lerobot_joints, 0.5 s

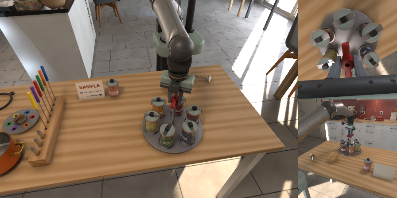R joints 31 57 40 56 -33 77 32, 697 -159 174, 0 0 -100, 50 87 0, 27. Torso joints 513. Base. Camera 1168 -326 667, -71 10 -70, 15 99 -2
{"j1.pos": 31.0, "j2.pos": 56.9, "j3.pos": 39.9, "j4.pos": 55.7, "j5.pos": -33.3, "j6.pos": 77.2, "j7.pos": 32.0, "grip.pos": 25, "t1.pos": 513.4, "forward.pos": 0.0, "left.pos": 0.0, "turn_left.pos": 0.0}

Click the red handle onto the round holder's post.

{"j1.pos": 31.8, "j2.pos": 58.8, "j3.pos": 41.0, "j4.pos": 57.4, "j5.pos": -35.4, "j6.pos": 74.8, "j7.pos": 33.2, "grip.pos": 14, "t1.pos": 513.8, "forward.pos": 0.0, "left.pos": -0.2, "turn_left.pos": 0.0}
